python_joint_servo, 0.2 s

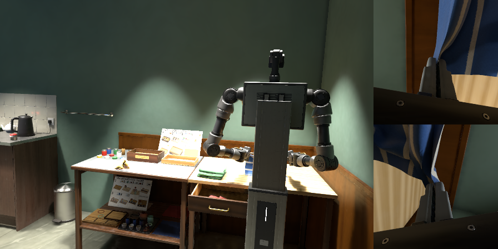R joints -12 12 -30 103 22 -14 -104, 493 -157 952, 95 15 -26, 20 36 91, 2. L joints -1 22 -56 102 45 -19 -82, 484 142 952, 95 -15 -27, -24 14 -96, 3. Torso joints 939. Base. Camera -1644 58 1423, 95 28 -12, 28 -96 3
right.servo_j([-0.202, 0.202, -0.526, 1.790, 0.375, -0.240, -1.810])
right.gripper.move(0.002)
left.servo_j([-0.015, 0.381, -0.983, 1.772, 0.780, -0.325, -1.439])
left.gripper.move(0.003)
torso.move(0.939)
base.move(0.000, 0.000, 0.000)

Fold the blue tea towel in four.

right.servo_j([-0.144, 0.184, -0.518, 1.712, 0.361, -0.255, -1.792])
right.gripper.move(0.003)
left.servo_j([0.031, 0.367, -0.966, 1.696, 0.725, -0.343, -1.378])
